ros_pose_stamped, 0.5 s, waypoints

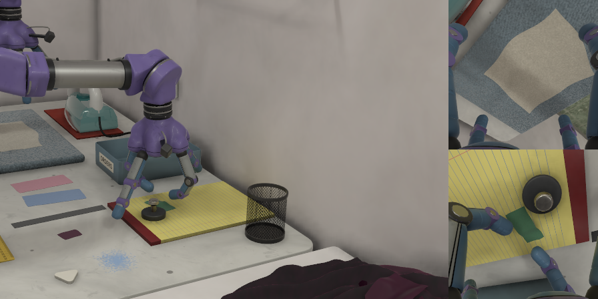R 754 -302 31, 6 1 -100, -44 90 -2, 44, tips 0 -33 163, 143 0 161, 0 30 162, -141 0 162. L 604 258 151, 0 0 -100, 0 -100 0, 195, tips 0 110 179, 110 0 179, 0 -110 179, -110 0 179. Camera 111 -1534 621, 51 79 -33, 85 -53 5
right_pose: {position: {x: 0.7536, y: -0.3022, z: 0.0311}, orientation: {x: -0.223, y: 0.974, z: -0.002, w: 0.029}}
right_gripper: {position: 0.0440}
right_thumb: {thumb_x: 0.0000, thumb_y: -0.0333, thumb_z: 0.1627}
right_index: {index_x: 0.1428, index_y: 0.0001, index_z: 0.1605}
right_middle: {middle_x: 0.0003, middle_y: 0.0303, middle_z: 0.1616}
right_ring: {ring_x: -0.1412, ring_y: 0.0000, ring_z: 0.1618}
left_pose: {position: {x: 0.6040, y: 0.2582, z: 0.1509}, orientation: {x: 1.000, y: 0.000, z: 0.002, w: 0.000}}
left_gripper: {position: 0.1954}
left_thumb: {thumb_x: 0.0000, thumb_y: 0.1098, thumb_z: 0.1788}
left_index: {index_x: 0.1099, index_y: 0.0000, index_z: 0.1788}
left_middle: {middle_x: 0.0000, middle_y: -0.1099, middle_z: 0.1788}
left_ring: {ring_x: -0.1099, ring_y: 0.0000, ring_z: 0.1788}

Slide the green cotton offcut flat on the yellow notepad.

right_pose: {position: {x: 0.7581, y: -0.3071, z: 0.0603}, orientation: {x: -0.357, y: 0.927, z: -0.090, w: 0.073}}
right_gripper: {position: 0.0426}
right_thumb: {thumb_x: 0.0000, thumb_y: -0.0331, thumb_z: 0.1628}
right_index: {index_x: 0.1442, index_y: 0.0001, index_z: 0.1590}
right_middle: {middle_x: 0.0003, middle_y: 0.0298, middle_z: 0.1627}
right_ring: {ring_x: -0.1432, ring_y: 0.0000, ring_z: 0.1593}
